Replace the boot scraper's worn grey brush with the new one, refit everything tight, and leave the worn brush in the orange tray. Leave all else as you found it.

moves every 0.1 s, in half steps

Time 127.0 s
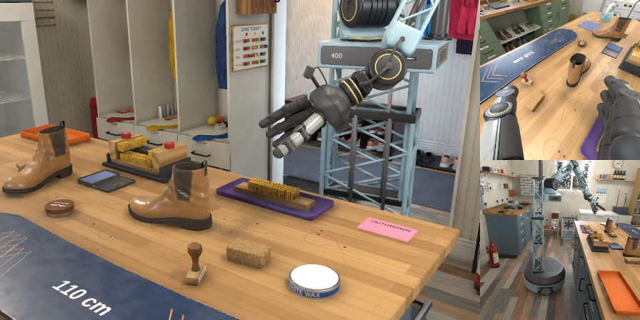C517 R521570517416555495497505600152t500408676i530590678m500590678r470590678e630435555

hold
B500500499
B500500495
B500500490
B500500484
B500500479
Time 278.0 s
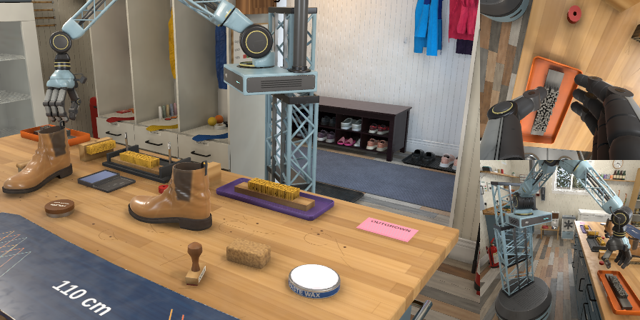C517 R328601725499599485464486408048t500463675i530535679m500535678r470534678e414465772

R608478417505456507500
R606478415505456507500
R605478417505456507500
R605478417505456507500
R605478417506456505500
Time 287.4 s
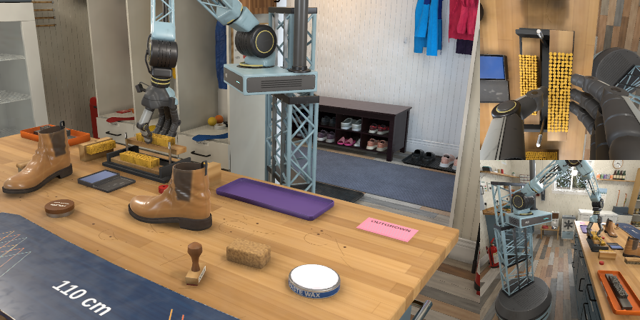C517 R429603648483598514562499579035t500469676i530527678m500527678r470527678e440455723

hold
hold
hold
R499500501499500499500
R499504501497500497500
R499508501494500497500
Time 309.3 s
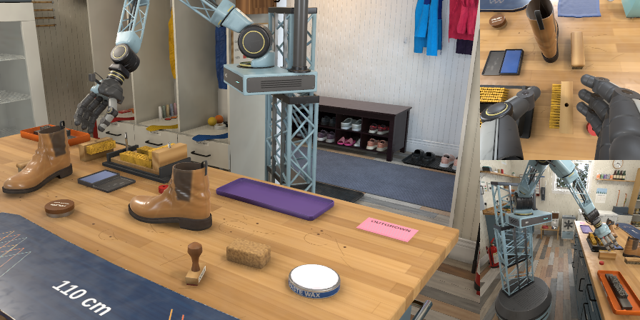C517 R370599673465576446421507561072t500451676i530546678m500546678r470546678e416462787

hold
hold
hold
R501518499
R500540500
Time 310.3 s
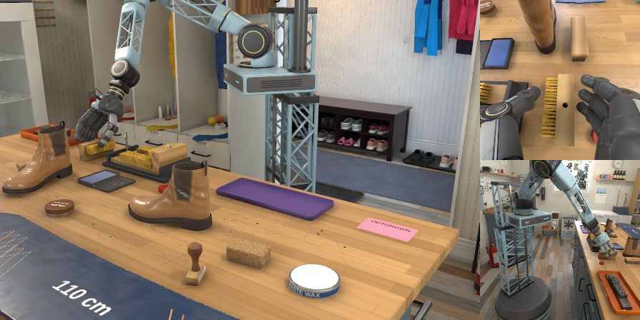C517 R369614673465577446421507561072t500451676i530546678m500546678r470546678e407478791

Re494510503
hold
hold
Rt500502500i500498500m500498500r500498500
Rt500505500i500495500m500495500r500495500
hold
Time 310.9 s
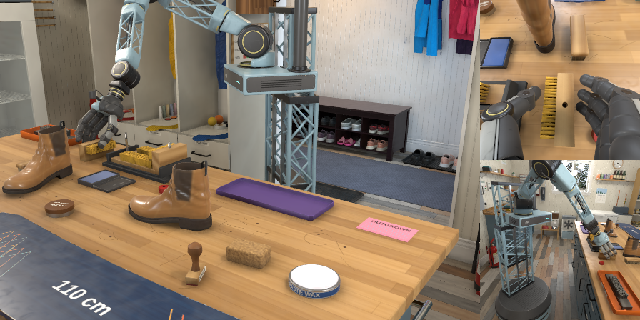C517 R369614673464577447422507562067t500453676i530544678m500543678r470544678e406479791

Rt500505500i500495500m500495500r500495500
Rt500505500i500495500m500495500r500495500
Rt500505500i500495500m500495500r500495500
Rt500505500i500495500m500495500r500495500
Rt500501500i500495500m500495500r500495500
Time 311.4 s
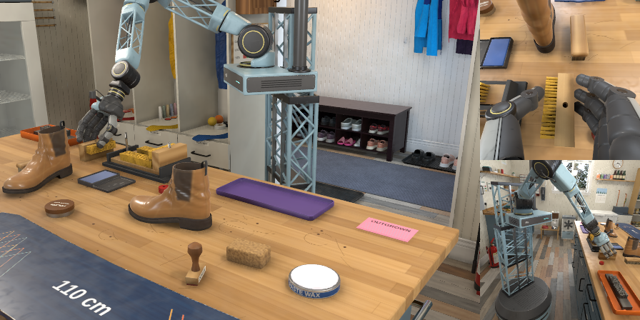C517 R369614673464577447422507562055t500458676i530537678m500537678r470537678e406479791

Ri500495500m500495500r500499500
Ri500495500m500500499r500501500
Ri500495500m500501500
Ri500495500
Ri500495500
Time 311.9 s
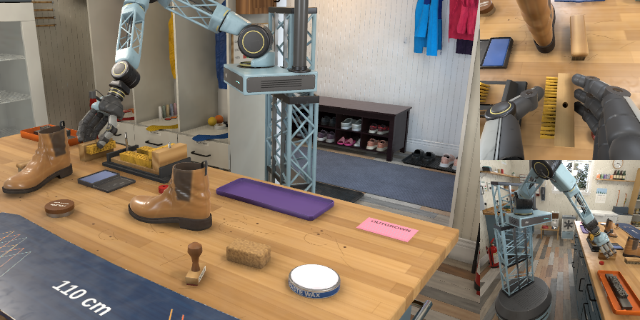C517 R369614673464577447422507562056t500458676i530529678m500537678r470538678e406479791

Ri500495500
Ri500495500
Rt500502500i500499500r500499500
Rt500507499i500497499m500496499r500496499
Rt500513497i500495498m500494499r500494499
R501498501t500516496i500492497m500492498r500492498
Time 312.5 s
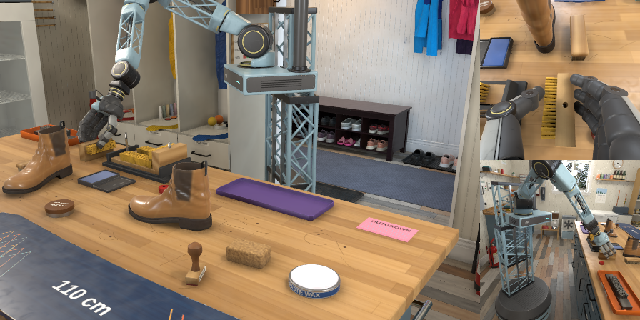C517 R369614673464577447422507562053t500459676i530527678m500535678r470537678e406479791

R503480500
R506460497i500490498m500492499r500491499
R518444489i500490497
R534438480
R551436471
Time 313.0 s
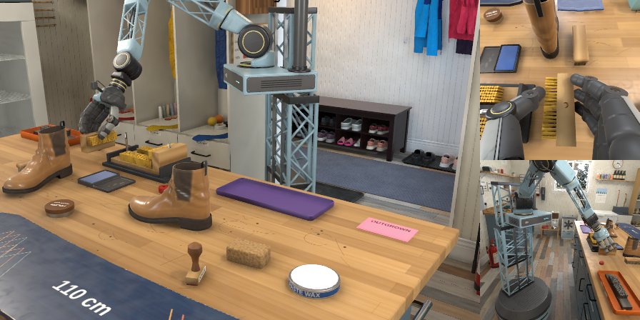C517 R373604671464576446422507562052t500460676i530527678m500535678r470537678e411469788

R563436463501498501500
R569438460
R567438458503500503500
R567438458
R567438458501500501500
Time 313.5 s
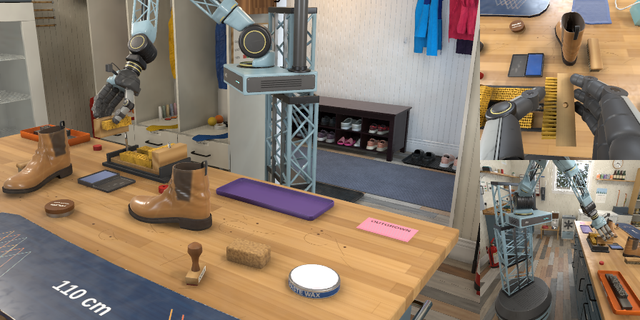C517 R388589662463576447422505562052t500460676i530527678m500535678r470537678e424452778

R563450463
R556468468501500501500
R537498480
R517522491
R501522499
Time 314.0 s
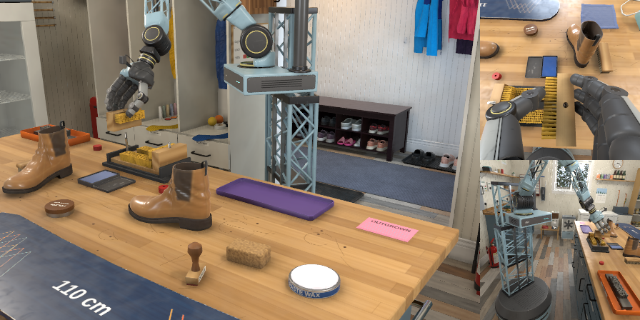C517 R401583654462576448422504562052t500460676i530527678m500535678r470537678e430447770

hold
R501498501500498500500
hold
hold
hold
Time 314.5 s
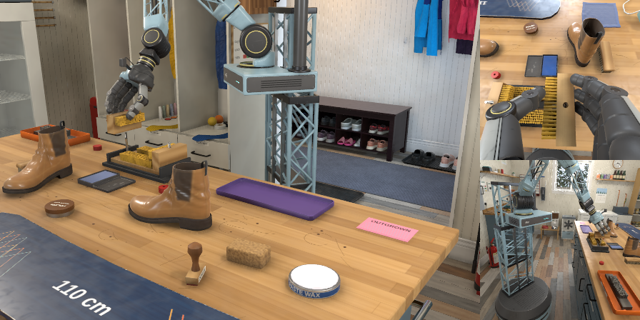C517 R401584654463576448421504562052t500460676i530527678m500535678r470537678e428448770

hold
R500500500500502497500
R499504499497504494500
R499508499497504494500
R499510501
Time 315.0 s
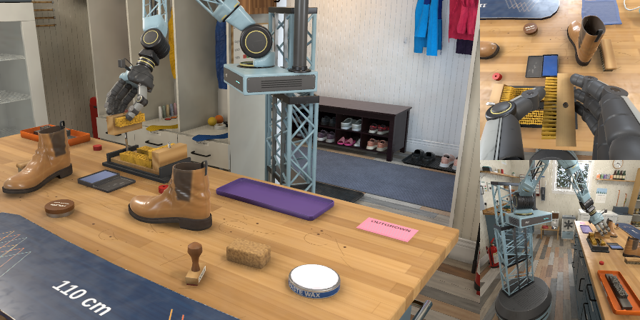C517 R401585654464577447423507563052t500460676i530527678m500535678r470537678e427449771

R501510501
R503510500
R500510500
R499510501
R501510501
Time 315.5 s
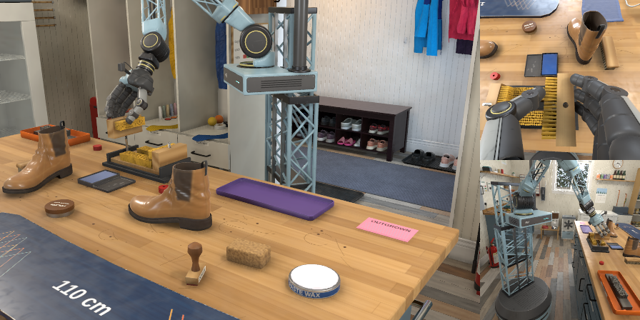C517 R401588654464577447423507563052t500460676i530527678m500535678r470537678e424452771

R501510501
R500510500
R500510500
R500510500
R500510500
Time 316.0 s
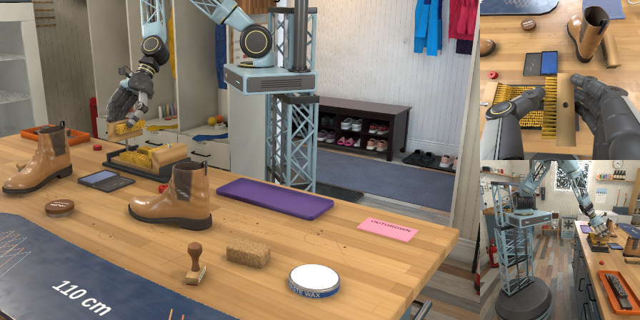C517 R401591654464577447423507563052t500460676i530527678m500535678r470537678e422455771

R500510500
R501510501
R501510501
R501510501
R500510500
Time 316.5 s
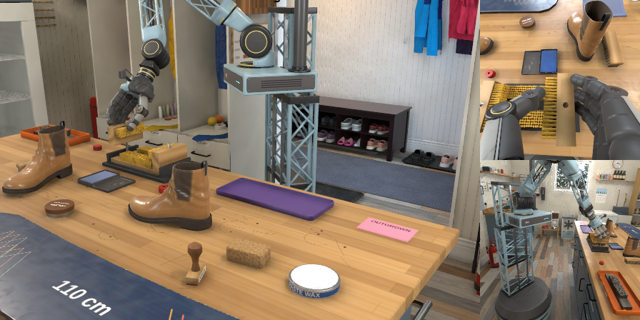C517 R401594654464577447423507563052t500460676i530527678m500535678r470537678e419458771

R500510500
R500510500
R501510501
R501510501
R500510500
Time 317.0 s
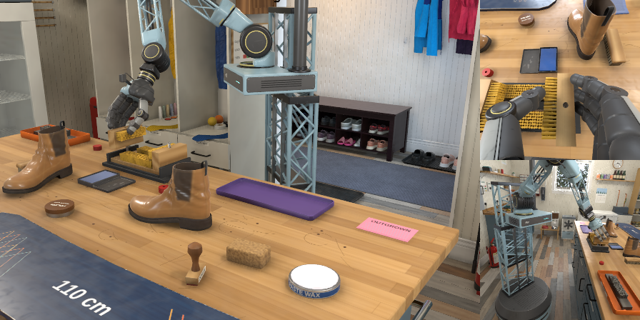C517 R401597654464577447423507563052t500460676i530527678m500535678r470537678e417461770

R500510500
R500510500
R501510501
R501510501
R501510501
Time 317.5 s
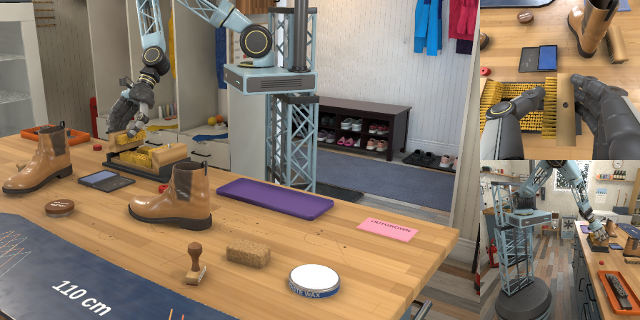C517 R401600654464577447423507563052t500460676i530527678m500535678r470537678e415464770

R500510500
R500510500
R499510501e490516502
R500510503
R501510501
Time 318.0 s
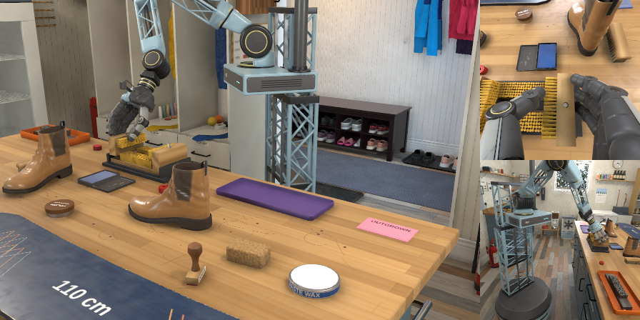C517 R401603654464577447423507563052t500460676i530527678m500535678r470537678e412468770

R501510499
R500510500
R499510501
R500510503
R501508501
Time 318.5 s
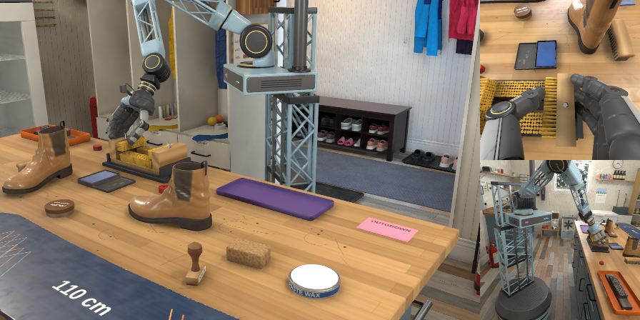C517 R401606654464577447423507563052t500460676i530527678m500535678r470537678e411471770

R500498500
R500498500
hold
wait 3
Rt500513498i500491498m500492498r500491498
Rt500506499i500496499m500496499r500496499
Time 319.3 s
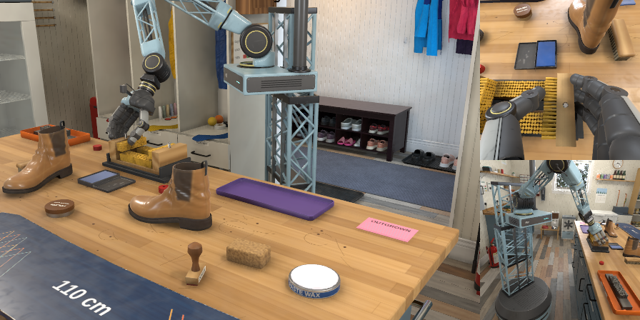C517 R401606654464577447423507563052t500460676i530527678m500535678r470537678e411470770

Rt500500499i500501500m500500501r500500501
Rt500499500m500501500r500501500
Rm500501500r500501500
Ri500502500m500501500r500501500
Rt500499500i500502500m500502500r500502500
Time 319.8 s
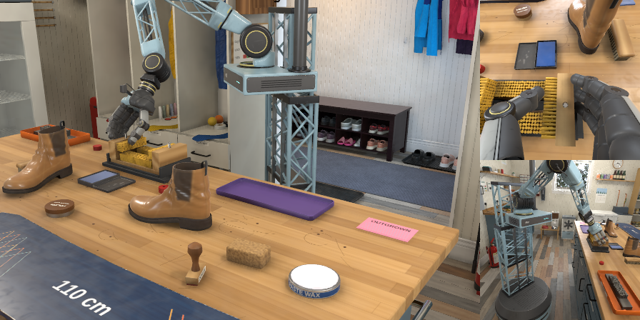C517 R401606654464577447423507563055t500458676i530528678m500536679r470538679e411470770

Rt500495500i500506500m500506500r500505500
Rt500491500i500512500m500509500r500508500
Ri500515499m500508499r500507499
Rt500496500i500513499r500504499
Rt500499500i500508500
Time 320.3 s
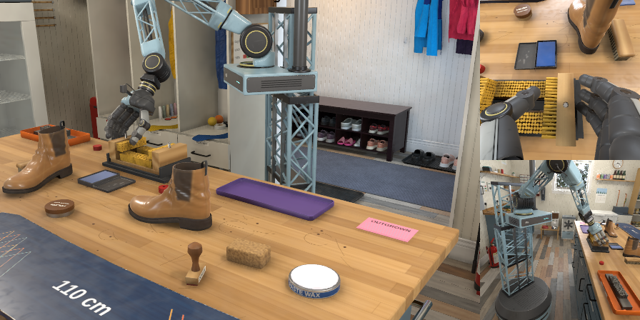C517 R401606654464577447423507563072t500450676i530544678m500546678r470546678e411470770

Rt500501500m500501500
hold
hold
R500486500
R500466500
R501446501
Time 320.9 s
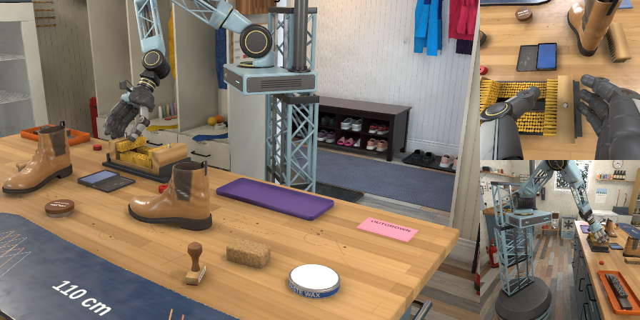C517 R401603654464577447423507563072t500451676i530546678m500546678r470547678e413467770

R501438501
R500440500
R501450499
R501468499
R500486500
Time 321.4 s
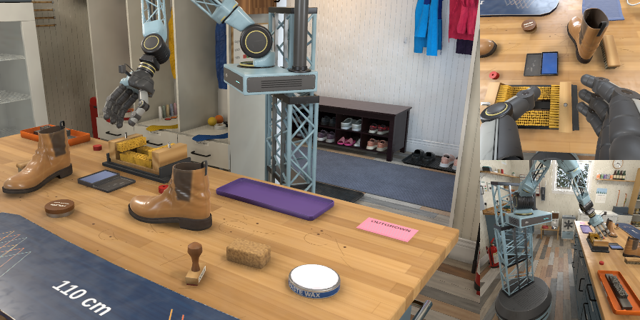C517 R401589654464577447423507563072t500451676i530546678m500546678r470547678e423453771

hold
hold
hold
R500500500t500497501i500506501m500503501r500505501
Rt500487504i500523501m500514503r500526502
Rt500475504i500547496m500529503r500551496
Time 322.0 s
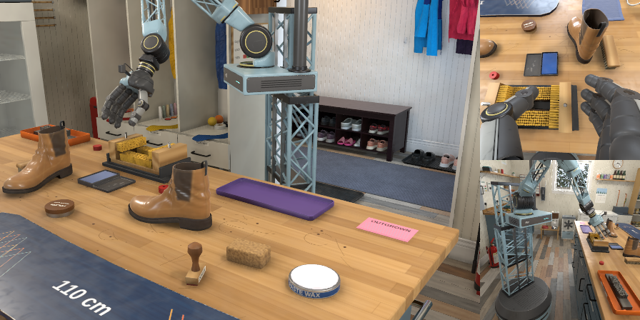C517 R401589654464577447423507563089t500443678i530561680m500556680r470563680e424453771

Rt500466500i500562484m500532500r500560485
Rt500470497i500547483m500529497r500543484
Ri500526486r500523487
Rt500490498i500513490r500514489
Rt500494498i500509493r500506495
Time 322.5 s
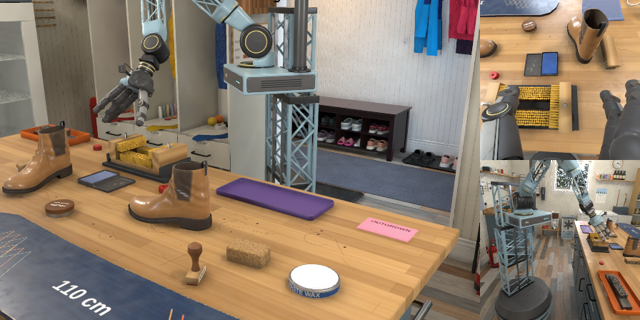C517 R401589654464577447423507563152t500410677i530619662m500590679r470617664e424453771

Rt500498499i500506495r500508493
R496500504503496503500t500503499m500497499
R492502509509488505500t500506500m500493500
R487504518515478511500t500509500m500491500
R481506524521468516500t500510500m500490500r500502498e542462471
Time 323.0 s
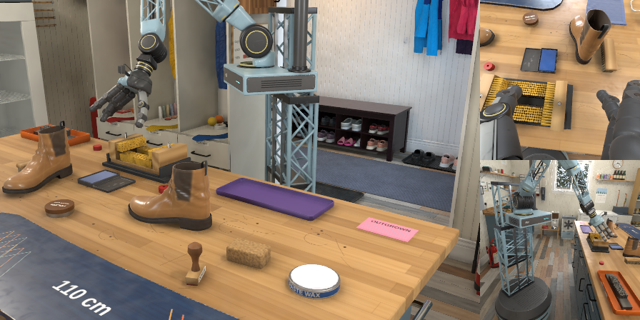C517 R399590656465579449416498554141t500417676i530621660m500581679r470623659e427450768

R477508531526460519500t500510499m500490499e553456459
R475508534531456520500t500508499m500490499
R472508534529454518500t500506500m500490500
R475506531526456519500t500506500m500490500
R475506531523460516500t500507500m500489500
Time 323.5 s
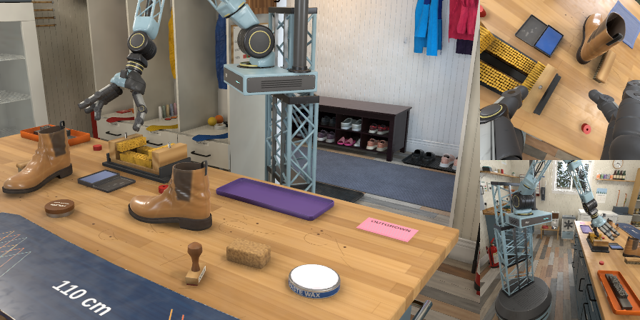C517 R393592664470585456404474514114t500428676i530621660m500565678r470622659e441439756

R476506529525460514500t500508500m500489500
R477506531525458514500t500508500m500489500
R476508532525454514500t500508500m500489500
R471508538526450516500t500508500m500488500
R468510541529444516500t500509499m500488500
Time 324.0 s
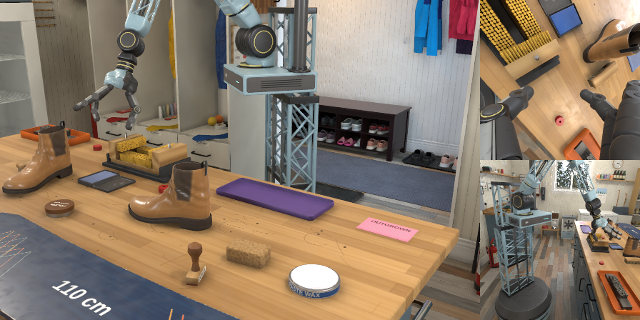C517 R386593673476590464413464468085t500439676i530621660m500547678r470622659e451436743

R467510540529438516500t500509499m500488500
R467512543529434513500t500509500m500489500
R464512546527432511500t500509500m500495500
R465512541527432511500t500510500m500495500
R467516540526432510500t500511500m500496500e478518491
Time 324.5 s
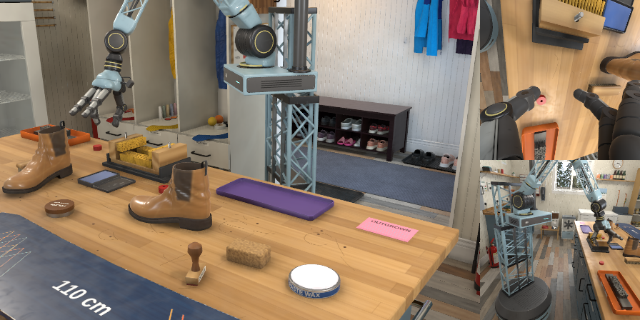C517 R378596683483595474448469420063t500450676i530621660m500536678r470622659e449439740

R468518538524432506500t500512500
R469524537523432505500t500507500m500499500
R471530535521432503500t500503500i500503497m500493499r500502498
R475534531520430502500t500501500i500504496m500499500
R473538530518430501500t500504500m500501500r500503497
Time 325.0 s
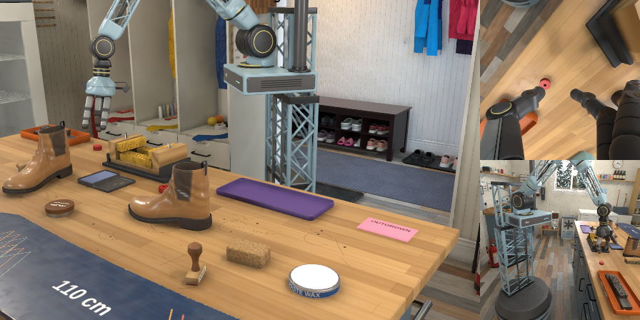C517 R370604693492599488515489402047t500460676i530620661m500531678r470621660e439446740

R476540527517432499500i500504496m500498499r500503497
R477538525515434498500t500508498i500501499m500488497r500500499
R483532522513442495500t500502500i500505496m500502500r500503497e465534503
R484528521510452495500t500501500i500503497r500503497
R487522515507464498500i500505496m500508502r500506495
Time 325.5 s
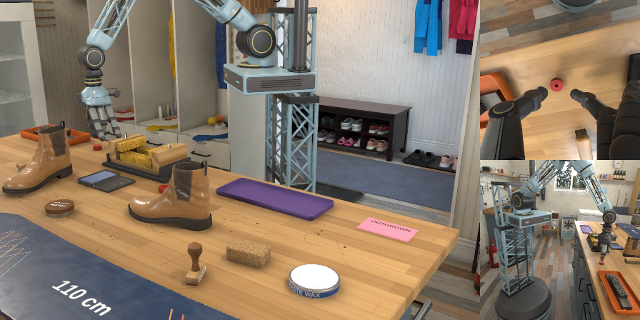C517 R365613700499600498562499422043t500465675i530620661m500531677r470619662e429455742

R492516509504476498500i500505496r500503497
R496508504504486498500r500505496
R497502503501494499500i500503497r500503497
R500500500
hold
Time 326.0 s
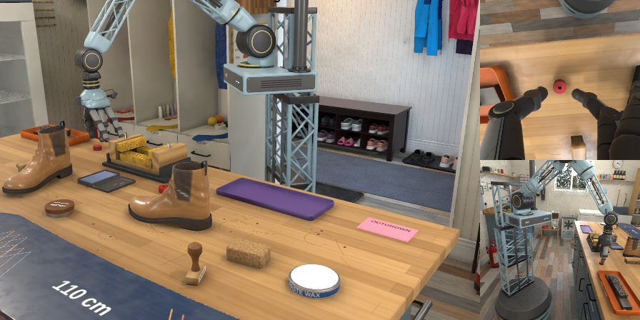C517 R364614701500600500569500428045t500465675i530624657m500533678r470624658e426458743

hold
R499518499
R497534497
R498542496
R498536496
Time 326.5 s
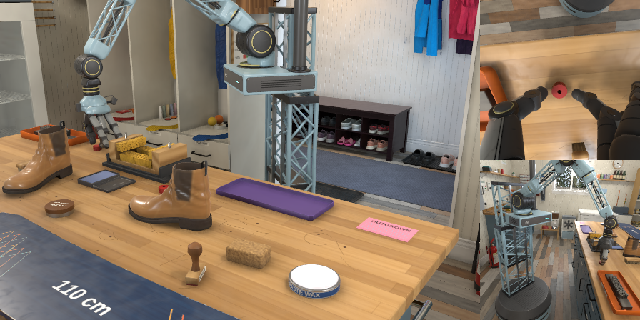C517 R364621700501600500569499428045t500465675i530625657m500533678r470624657e424462741

R500520500
hold
hold
hold
Rt500501500m500498500
R500500500t500504500m500495500
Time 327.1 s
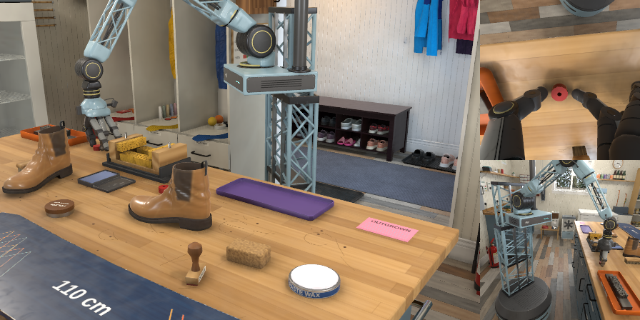C517 R364623700500600500569500428045t500465675i530625657m500533678r470624657e423463741

Rm500495500
Rt500504500m500495500
Rt500504500m500495500
Rt500504500m500495500
Rt500504501m500495500
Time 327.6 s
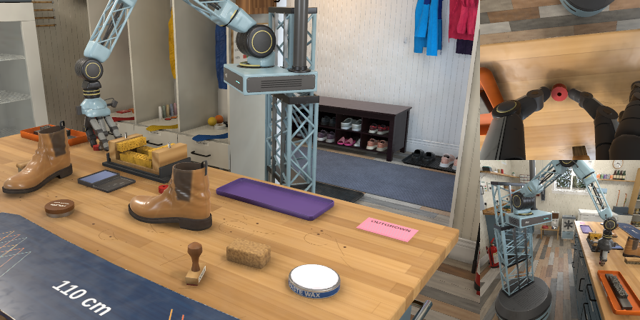C517 R364623700500600500569500428033t500470675i530625657m500526678r470624657e423463741

Rt500504501m500495500
Rt500499500m500499500
Rt500504498i500497502m500491497r500498502
Rt500510496i500493506m500483493r500493506
Rt500514495i500493506m500479491r500493506
